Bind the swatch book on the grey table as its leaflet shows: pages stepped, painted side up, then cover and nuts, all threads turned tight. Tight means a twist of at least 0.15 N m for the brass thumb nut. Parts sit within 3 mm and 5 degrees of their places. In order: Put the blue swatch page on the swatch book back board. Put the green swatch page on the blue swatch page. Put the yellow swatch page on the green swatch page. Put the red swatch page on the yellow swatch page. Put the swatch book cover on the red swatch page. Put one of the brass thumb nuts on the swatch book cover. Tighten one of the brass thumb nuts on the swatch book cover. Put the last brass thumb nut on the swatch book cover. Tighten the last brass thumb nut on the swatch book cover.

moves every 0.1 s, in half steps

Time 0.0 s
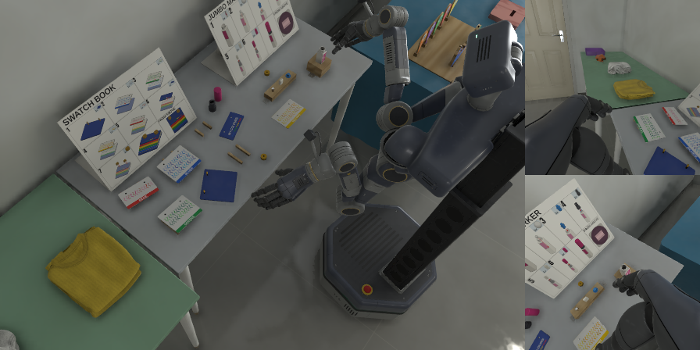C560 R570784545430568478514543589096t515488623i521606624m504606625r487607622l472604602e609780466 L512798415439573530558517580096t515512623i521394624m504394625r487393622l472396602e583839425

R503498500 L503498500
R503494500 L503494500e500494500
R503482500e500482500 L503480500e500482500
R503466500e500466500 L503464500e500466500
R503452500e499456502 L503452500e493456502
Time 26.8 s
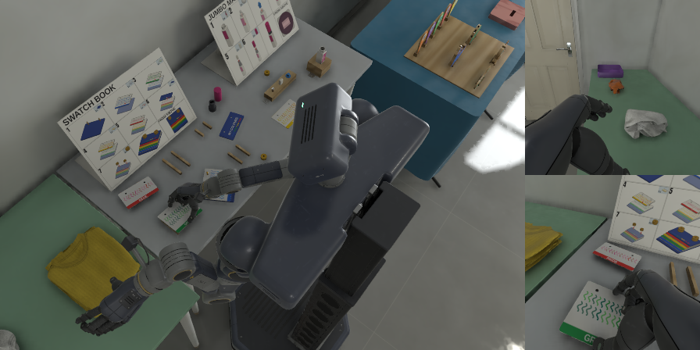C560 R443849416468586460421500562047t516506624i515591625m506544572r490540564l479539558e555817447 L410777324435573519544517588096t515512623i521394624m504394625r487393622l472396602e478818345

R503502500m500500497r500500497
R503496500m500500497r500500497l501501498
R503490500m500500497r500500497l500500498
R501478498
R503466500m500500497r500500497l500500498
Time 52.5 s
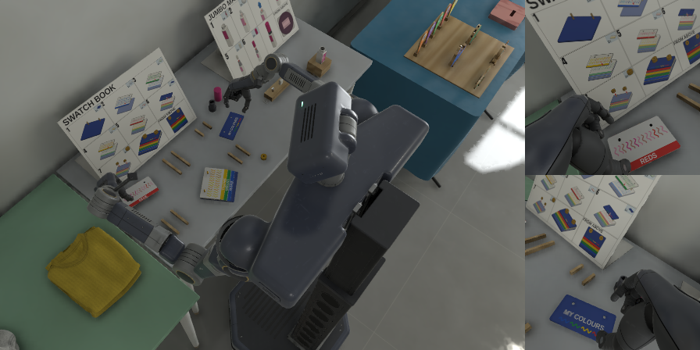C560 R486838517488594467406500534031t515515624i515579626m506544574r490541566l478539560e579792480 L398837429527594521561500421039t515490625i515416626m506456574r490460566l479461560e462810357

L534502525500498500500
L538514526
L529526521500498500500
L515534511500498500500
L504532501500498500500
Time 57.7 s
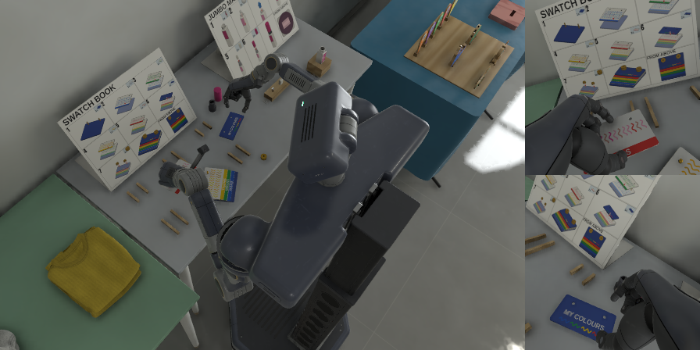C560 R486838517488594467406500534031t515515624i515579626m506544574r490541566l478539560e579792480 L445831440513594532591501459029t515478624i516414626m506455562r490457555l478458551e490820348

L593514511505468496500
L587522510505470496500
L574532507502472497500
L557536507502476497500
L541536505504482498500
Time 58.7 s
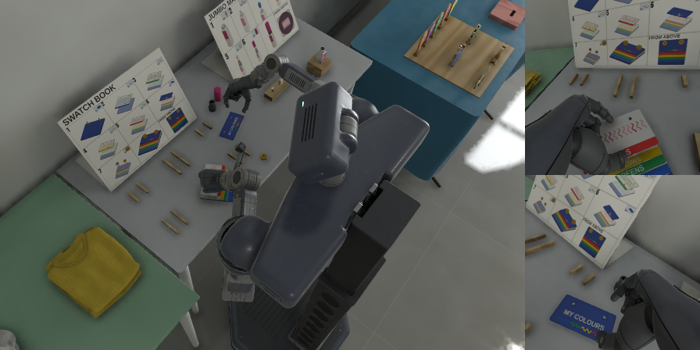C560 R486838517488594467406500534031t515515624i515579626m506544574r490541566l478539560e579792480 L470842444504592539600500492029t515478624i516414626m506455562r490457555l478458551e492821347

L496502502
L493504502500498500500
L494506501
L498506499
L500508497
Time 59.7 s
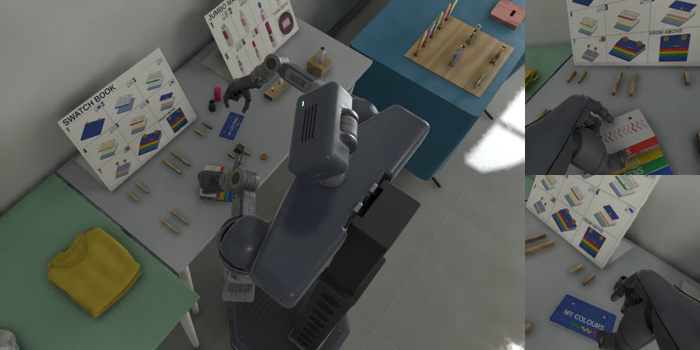C560 R486838517488594467406500534031t515515624i515579626m506544574r490541566l478539560e579792480 L469846445503592539600499492029t515478624i516414626m506455562r490457555l478458551e492821346

hold
hold
hold
L501502498
L501506498
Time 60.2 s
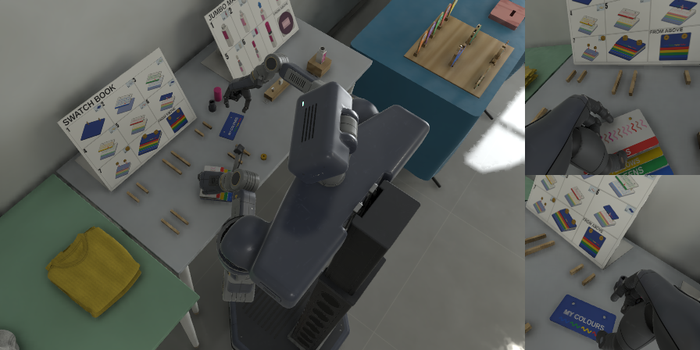C560 R486838517488594467406500534031t515515624i515579626m506544574r490541566l478539560e579792480 L469847445503592539600499492029t515478624i516414626m506455562r490457555l478458551e493821346

L501508498
L500508497
L501504496
hold
hold
hold
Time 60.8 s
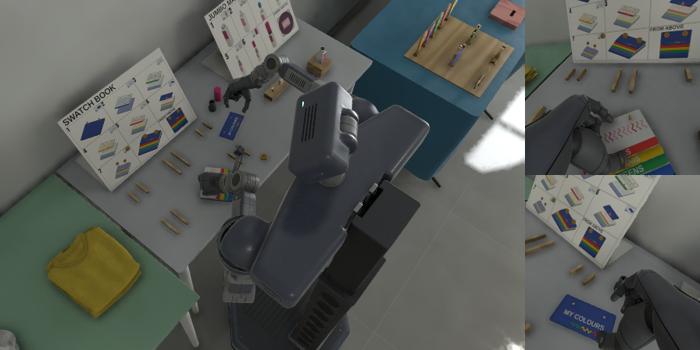C560 R486838517488594467406500534031t515515624i515579626m506544574r490541566l478539560e579792480 L469848445503592539600499492029t515478624i516414626m506455562r490457555l478458551e493821346

L501500498t501490498i500512499m500500501r500500501
Lt500498500i500508500m500501505r500502504l501501503
Lt500508500i500505499m500501506r500502507l501502507
L500498497t500510500i500503500m500502508r500502508l500502505
Lt500510500m500501507
Lt500506500m500500506r500501503l500500502
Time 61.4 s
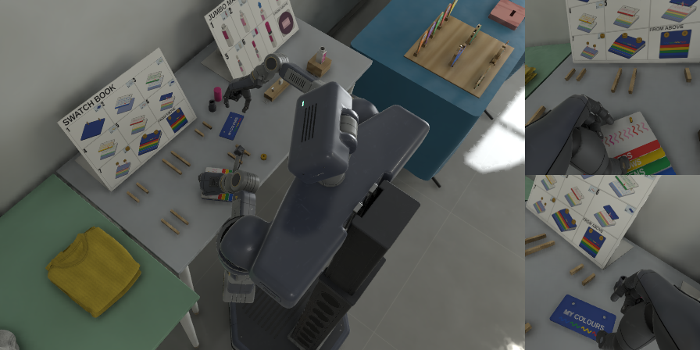C560 R486838517488594467406500534031t515515624i515579626m506544574r490541566l478539560e579792480 L469848445503592539600499492035t515488624i515417626m506457571r490459564l478461557e493821346

Lt500502500m500499503r500500502
hold
L500494497r500500501l501500501
L501488498
L501478498
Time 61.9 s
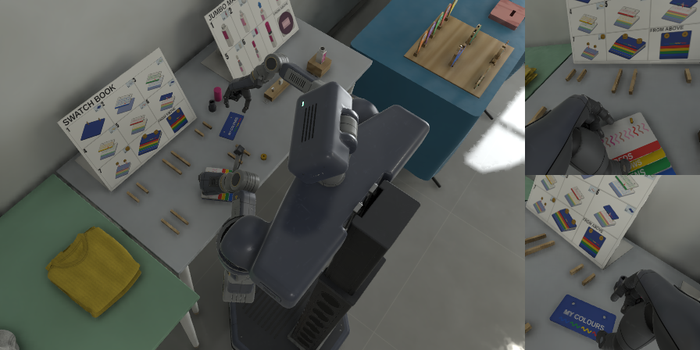C560 R486838517488594467406500534031t515515624i515579626m506544574r490541566l478539560e579792480 L469847445503592539600499492038t515490624i515417626m506456574r490460566l479461559e493821346

L501470498
L500462497
L500454497
L500462497
L501482498
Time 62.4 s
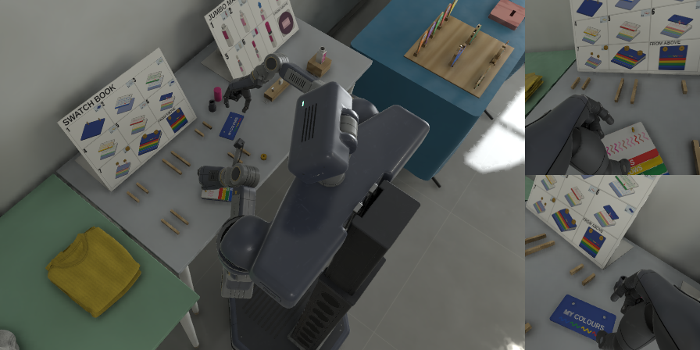C560 R486838517488594467406500534031t515515624i515579626m506544574r490541566l478539560e579792480 L469838445503592539600500492038t515490624i515417626m506456574r490460566l479461559e491820349

hold
hold
hold
R500496497502500501500 L487486481504500505500
R499494494 L470470463507502510500
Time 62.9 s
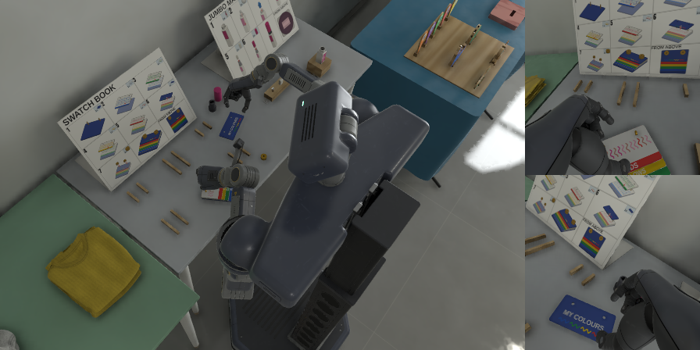C560 R486838518488594468406499534031t515515624i515579626m506544574r490541566l478539560e579792480 L467835443501591541600502492038t515490624i515417626m506456574r490460566l479461559e492820348

R499494494 L457458446511502513500
L452452437512502514500
L450450433513502517500
L447450434514502518500
L447448434513502519500
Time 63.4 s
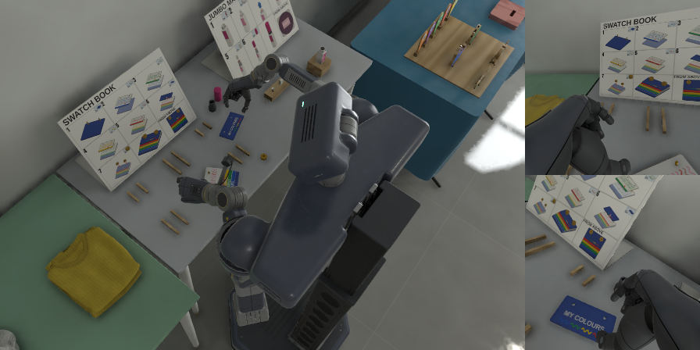C560 R486837517488594468406499534031t515515624i515579626m506544574r490541566l478539560e579792480 L453822427490585551598517491038t515490624i515417626m506456574r490460566l479461559e501820331

L447448434513502519500
L447448434514502518500
L447448434514502518500
L447448434511502518500
L447450434511502518500
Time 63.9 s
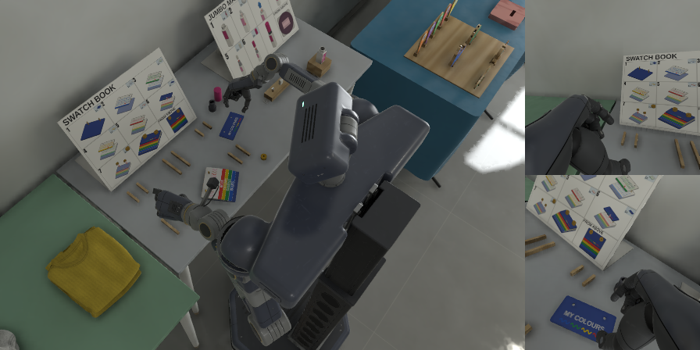C560 R486837517488594468406499534031t515515624i515579626m506544574r490541566l478539560e579792480 L438807410477576561593535491038t515490624i515417626m506456574r490460566l479461559e513815320

L447450434514500518500
L447450434514500518500
L447450434511502518500
L450452436511502518500
L454456444511500515500
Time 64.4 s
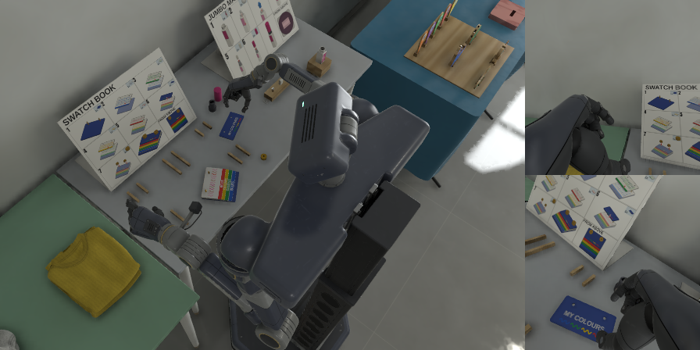C560 R486837517488594468406499534031t515515624i515579626m506544574r490541566l478539560e579792480 L423794393466564569586551495038t515490624i515417626m506456574r490460566l479461559e518813316

L460462450509500514500
R501498498 L470470460509500512500
L478478469507500508500
L489488482
hold
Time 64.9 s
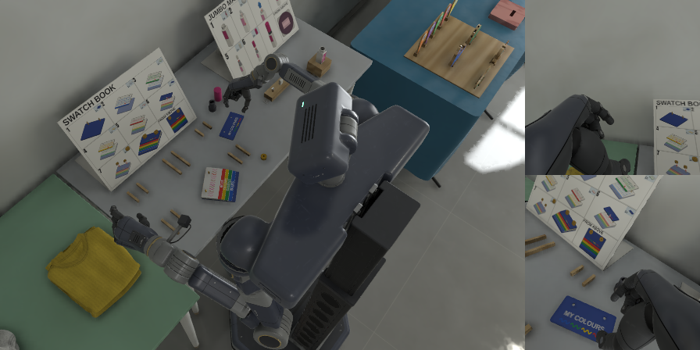C560 R486837517488594468406499534031t515515624i515579626m506544574r490541566l478539560e579792480 L416787385462558573582557498038t515490624i515417626m506456574r490460566l479461559e516814317

hold
hold
R494506478
R486516458
R486528455e503516485
R490536466
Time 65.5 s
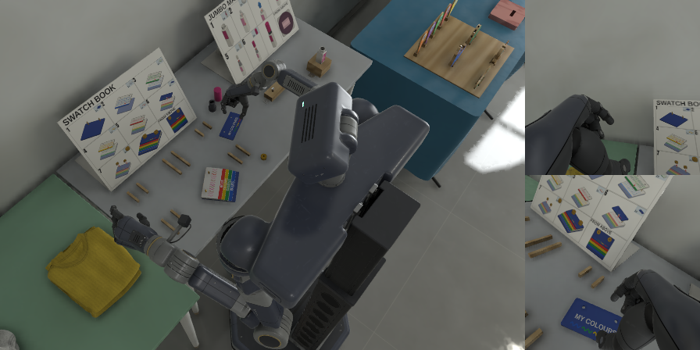C560 R483841511488594468406499534031t515515624i515579626m506544574r490541566l478539560e580795478 L416787386462558573582557498038t515490624i515417626m506456574r490460566l479461559e516814317

R494538481
R499536492
R501528498
R503522500
R501516498
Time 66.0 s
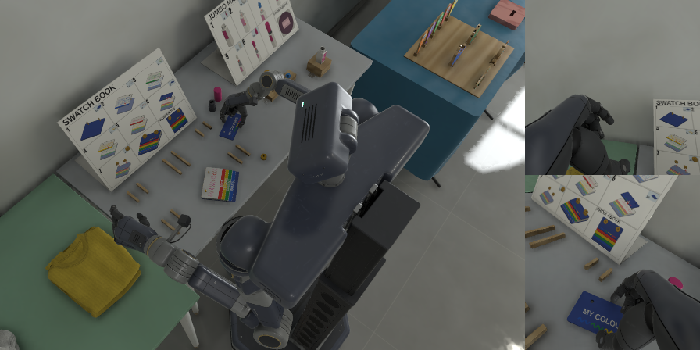C560 R483850509488594468406499534031t515515624i515579626m506544574r490541566l478539560e578798475 L416787386462558573582557498038t515490624i515417626m506456574r490460566l479461559e516814317

R500514497
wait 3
R501500498
R501502498
hold
Rt500500501
hold
R501502498i500500499
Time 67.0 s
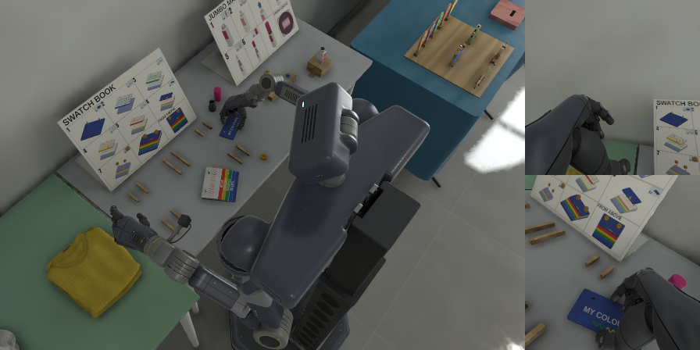C560 R483852509488594468406499534031t515515625i515579626m506544574r490541566l478539560e578798475 L416787386462558573582557498038t515490624i515417626m506456574r490460566l479461559e516814317

Rt500504500i500495500
Rt500505500i500495500
Ri500495500
Rt499505500i500495500
Rt499505499i500495500
Rt499506499i500499500
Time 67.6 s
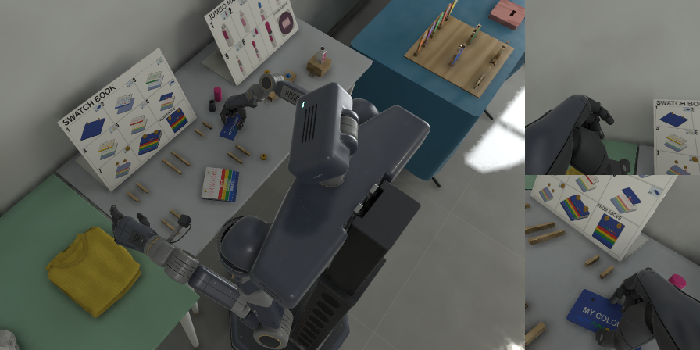C560 R483851509488594468406499534026t516518625i515574626m506543574r490541566l478539560e577798475 L416787385462558573582557498038t515490624i515417626m506456574r490460566l479461559e516814317

Rt499506500
Ri500501500
Rt499503499i500495499
Rt500508498i501489498m500500497r500500498l501501498
Rt501515496i502482496r500500497
Rm500500497l501501497
Rm500500497r500500497
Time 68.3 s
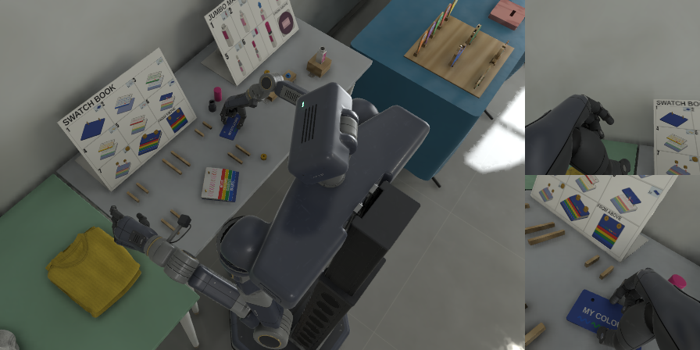C560 R482852509488594468406499534024t516520624i515574625m506544572r490541563l479540558e578798475 L416787386462558573582557498038t515490624i515417626m506456574r490460566l479461559e516814317

R502496497m500500497r500500497l500500498
R502490497m500500497r500500497l500500498
R501478498t500513497i501485497m500500497r500500497l500500498
R501466498t500509499i501490499m500500497l500501498
R501452498t500508499i501491499m500500497r500501497l500501498e509482514
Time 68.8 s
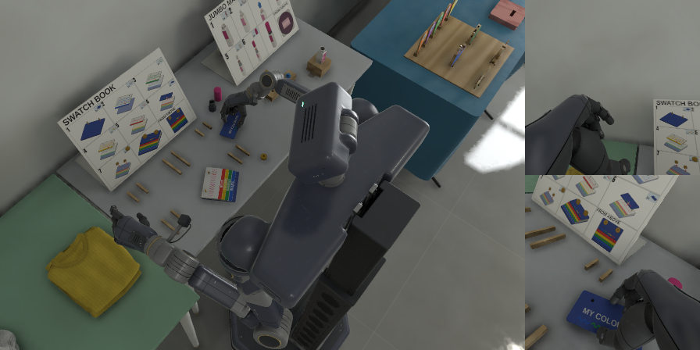C560 R483847508488594468406499534024t516520624i515573625m506544567r490540559l479540554e579798475 L416787386462558573582557498038t515490624i515417626m506456574r490460566l479461559e516814317

R501448498t500508499m500501498l500501498e510480517
R501466498
Rr499501500
hold
hold
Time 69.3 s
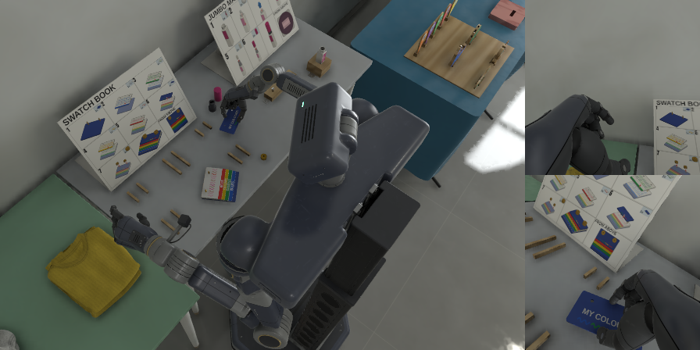C560 R483841508488594468406499534024t516519625i515573626m506545565r490542558l478541552e580795477 L416787386462558573582557498038t515490624i515417626m506456574r490460566l479461559e516814317

R496482482500498500500
R491464461500496500500
R485458439500492500500
R478464422497490500500
R476476411497490500500i501491498e497502498
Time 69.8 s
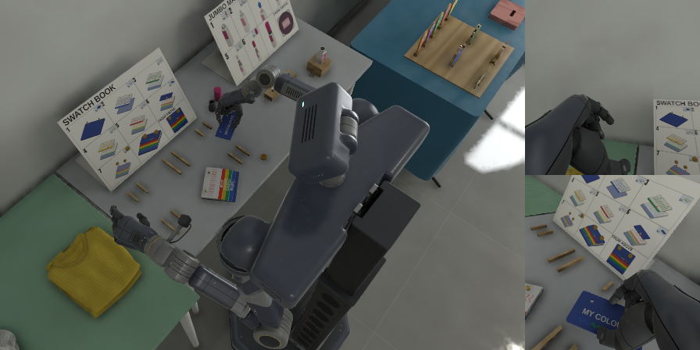C560 R478832494490594466404500528024t516519625i515573626m506545565r490542558l478541552e581795477 L416787386462558573582557498038t515490624i515417626m506456574r490460566l479461559e516814317

R474486407497490500500e495504496
R474492407497490500500
R475496405497490500500i501492499
R475500405499490502500
R474506407499490502500e478514493
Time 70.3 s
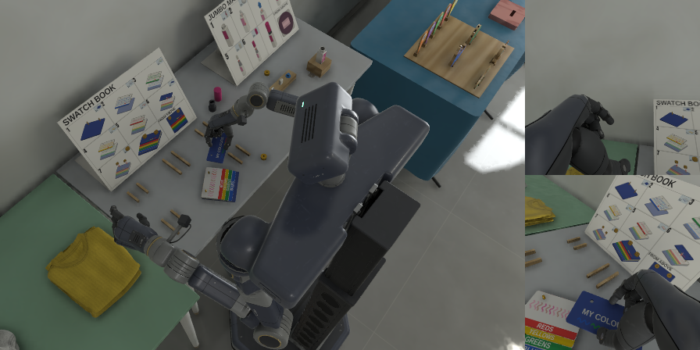C560 R471831469492593464402499519024t515519625i516573626m506545565r490542558l478541552e577798475 L416787386462558573582557498038t515490624i515417626m506456574r490460566l479461559e516814317

R475512409497490500500e475512494
R477518413497490500500e474516488
R482528427499492502500e479518482
R485536442499492502500
R491536458497494500500
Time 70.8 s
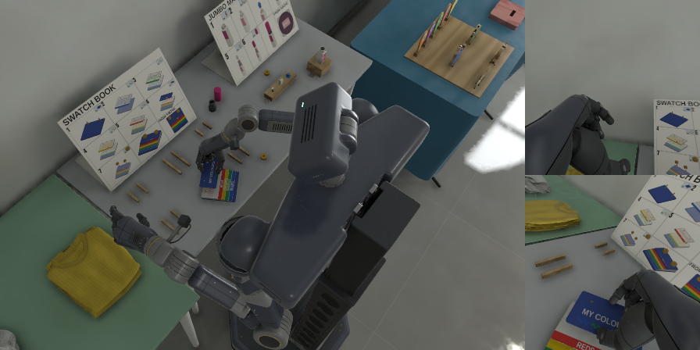C560 R465839449495592462401499510024t515519625i516573626m506545565r490542558l478541552e571802471 L416787385462558573582557498038t515490624i515417626m506456574r490460566l479461559e516814317

R494528471499496502500
R498516486
hold
L501498498500500503500
hold
